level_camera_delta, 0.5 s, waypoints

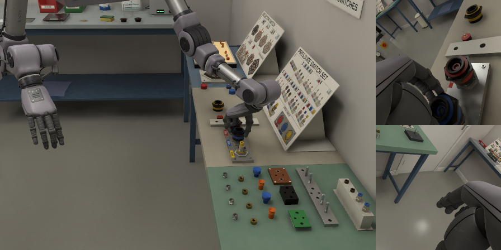R -382 567 962, 0 100 0, 56 0 -83, 96, tips 15 -12 123, 26 105 124, 5 106 125, -16 106 122, -40 102 103. L 195 719 1250, 0 100 0, 76 0 -64, 46, tips 15 -15 124, 23 -77 125, 5 -76 125, -12 -43 55, -28 -40 51. Base. Camera 781, 1 49 87, 100 -1 0

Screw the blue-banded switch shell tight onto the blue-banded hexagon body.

R500500500500500500500t500500500i500500500m500500500r500500500l500500500 L500499500500467500509t500506500i501494500m500493500r500501501l500500501 B500500500
